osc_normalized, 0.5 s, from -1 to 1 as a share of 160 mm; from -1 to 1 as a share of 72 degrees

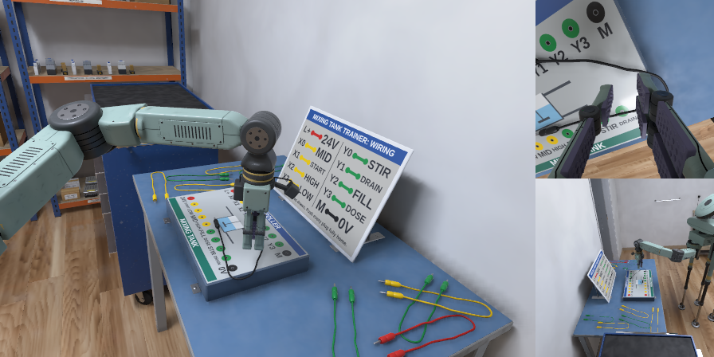R 739 -108 118, 2 4 -100, -74 -67 -4, 25. Base. Camera 284 -537 560, 68 60 -43, 68 -73 6

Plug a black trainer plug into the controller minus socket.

[0.224, 0.147, 0.049, 0.051, 0.010, -0.497, 0.58, 0.000, 0.000, 0.000]
